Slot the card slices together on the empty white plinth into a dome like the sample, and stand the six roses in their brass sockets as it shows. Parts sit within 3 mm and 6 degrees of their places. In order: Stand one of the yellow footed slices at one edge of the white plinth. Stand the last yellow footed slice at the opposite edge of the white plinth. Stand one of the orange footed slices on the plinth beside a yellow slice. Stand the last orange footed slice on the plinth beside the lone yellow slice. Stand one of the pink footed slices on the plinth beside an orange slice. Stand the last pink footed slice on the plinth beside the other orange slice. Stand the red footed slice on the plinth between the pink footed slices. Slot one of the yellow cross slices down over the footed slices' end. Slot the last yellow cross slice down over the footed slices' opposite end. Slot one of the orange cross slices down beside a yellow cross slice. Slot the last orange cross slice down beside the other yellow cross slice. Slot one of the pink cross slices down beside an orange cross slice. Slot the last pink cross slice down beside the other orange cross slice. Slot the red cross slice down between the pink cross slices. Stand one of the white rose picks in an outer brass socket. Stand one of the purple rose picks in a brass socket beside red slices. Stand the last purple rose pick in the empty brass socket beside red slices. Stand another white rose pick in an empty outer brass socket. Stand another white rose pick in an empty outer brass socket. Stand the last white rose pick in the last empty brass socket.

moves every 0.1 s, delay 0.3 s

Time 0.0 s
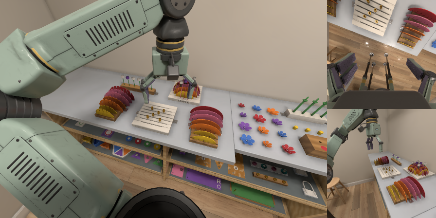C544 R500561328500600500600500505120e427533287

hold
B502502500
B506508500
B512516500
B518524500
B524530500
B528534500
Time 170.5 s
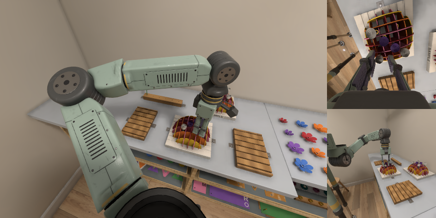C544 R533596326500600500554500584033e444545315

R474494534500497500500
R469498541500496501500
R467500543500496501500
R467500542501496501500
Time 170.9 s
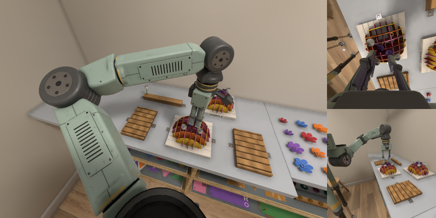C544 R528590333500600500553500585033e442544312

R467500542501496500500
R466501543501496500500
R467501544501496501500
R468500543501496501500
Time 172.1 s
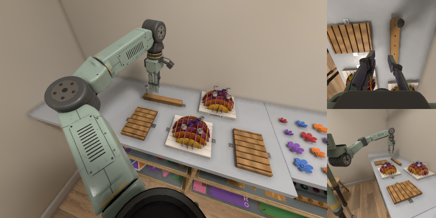C544 R486590388499600499537501593033e440551313

R483516524
R492515513501499501500
hold
R501501501
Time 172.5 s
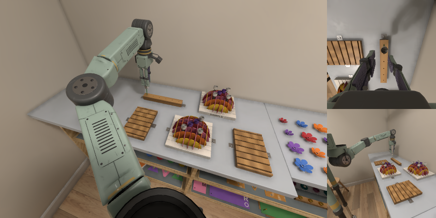C544 R474593404498600500531501595033e448552320

hold
hold
R500506500
R499511500
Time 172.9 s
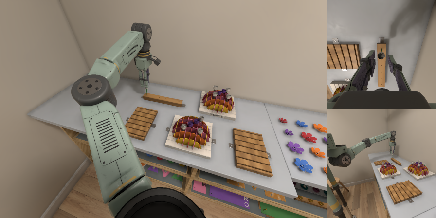C544 R473596406498600500531500595033e449554321

R499514500
R500512501
R501507500
hold
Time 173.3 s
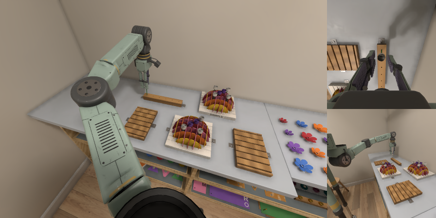C544 R472599406498600501531500595033e448555321

R500500500
R500500500500500500485
hold
R500500500
hold
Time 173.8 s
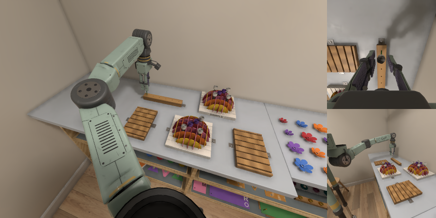C544 R472601406498600501531500595033e447557321

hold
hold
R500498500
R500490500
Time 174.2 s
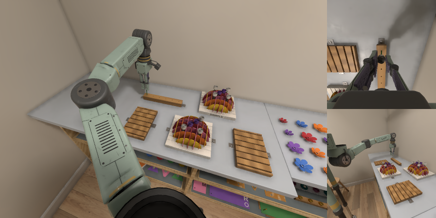C544 R472601406498600501531500595020e448557321

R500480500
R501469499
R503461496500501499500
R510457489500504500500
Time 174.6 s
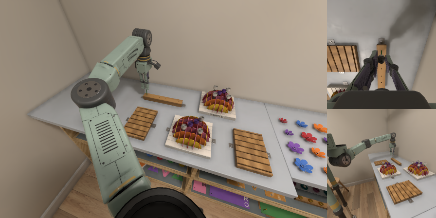C544 R472600406498600501531500595019e448556321

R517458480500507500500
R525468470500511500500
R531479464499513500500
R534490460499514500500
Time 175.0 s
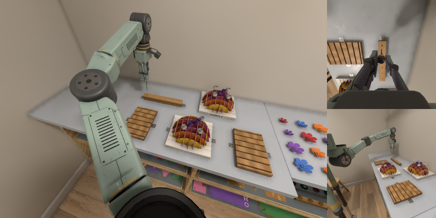C544 R474584404498600501533500594020e451549320

R536497458499515499500
R536500458499515499500
R536501459498515499500
R537501457498515499500
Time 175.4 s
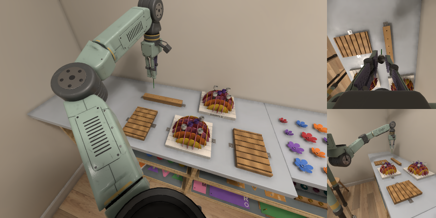C544 R487574389498600501550500587019e446543315

R537501457499515499500
R538501457499516499500
R537502458498515499500
R535506460498514499500
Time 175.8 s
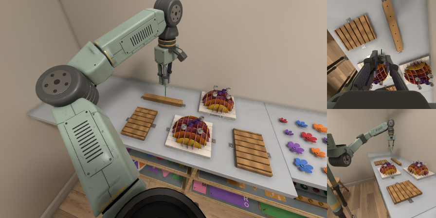C544 R500574374498600501565500576019e442543311

R531512464499513499500
R522526475499509499500
R512536488499505499500
R505536496
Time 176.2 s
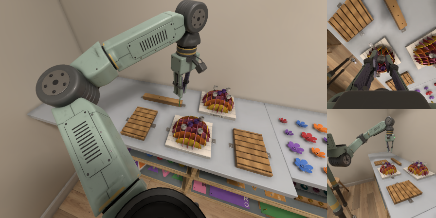C544 R517575354499600501582500558019e442543312

R501528498
R500516499
hold
hold
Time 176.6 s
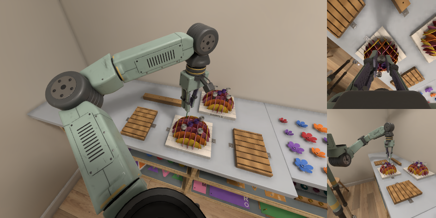C544 R523587347500600500587500550019e442549314

R500500500
R500501500
R499503501
R499506501
R500508501
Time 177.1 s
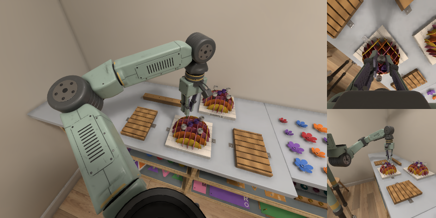C544 R523591347500600500587500550019e441551314

R500509500
R500509500
R500508500
R500507500
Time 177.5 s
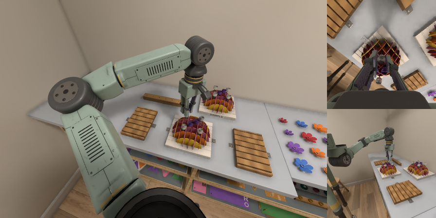C544 R523594347500600500587500550019e441552314

R500506500
hold
hold
R500501500500500500514
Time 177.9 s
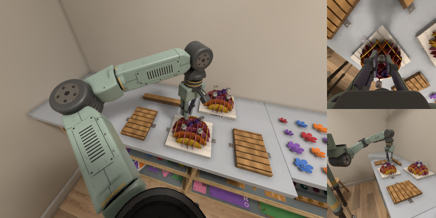C544 R523598347500600500587500550019e440554315

hold
hold
hold
R500499500
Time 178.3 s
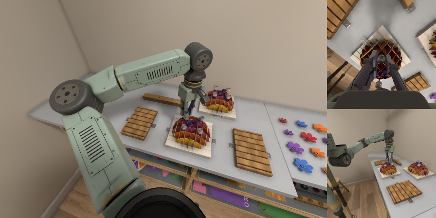C544 R523598347500600500587500550021e440554315

hold
R500498500
R500488500
R501475499
